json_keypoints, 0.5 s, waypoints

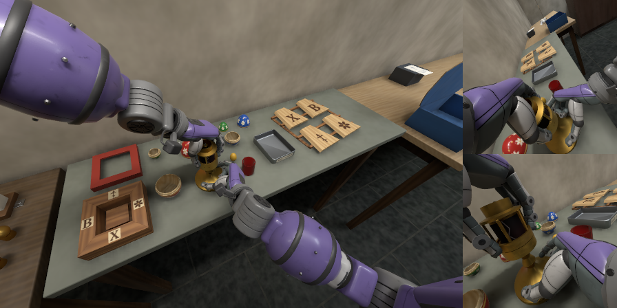R 486 -8 835, 47 66 -59, 82 -57 1, 46, tips 23 6 124, 19 89 125, 6 44 73, -10 41 64. L 486 -2 929, -1 0 -100, -54 84 1, 50, tips 15 -14 124, 22 -78 126, 5 -80 125, -13 -72 122. Base. Head -10 49. Camera 168 -14 1294, 65 -11 -75, -17 -99 0
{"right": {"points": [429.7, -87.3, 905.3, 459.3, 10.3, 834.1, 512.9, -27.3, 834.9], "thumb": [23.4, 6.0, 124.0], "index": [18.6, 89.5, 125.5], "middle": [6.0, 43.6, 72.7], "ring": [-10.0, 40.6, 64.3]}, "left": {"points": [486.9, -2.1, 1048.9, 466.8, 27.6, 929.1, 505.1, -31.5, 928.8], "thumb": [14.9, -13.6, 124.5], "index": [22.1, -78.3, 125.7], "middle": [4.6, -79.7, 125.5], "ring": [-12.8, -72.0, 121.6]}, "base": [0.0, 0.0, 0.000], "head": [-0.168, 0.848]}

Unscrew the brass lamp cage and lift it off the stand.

{"right": {"points": [430.2, -86.7, 897.5, 464.3, 6.0, 824.8, 505.8, -23.1, 824.8], "thumb": [15.4, 8.9, 124.0], "index": [15.4, 85.2, 125.5], "middle": [6.0, 43.7, 72.3], "ring": [-10.0, 40.6, 63.7]}, "left": {"points": [489.7, -1.3, 1048.0, 463.2, 9.2, 928.1, 515.0, -10.9, 927.8], "thumb": [18.2, -48.7, 115.4], "index": [20.6, -55.3, 120.6], "middle": [4.1, -65.6, 121.9], "ring": [-12.3, -67.9, 120.7]}, "base": [-0.2, -0.1, 0.000]}
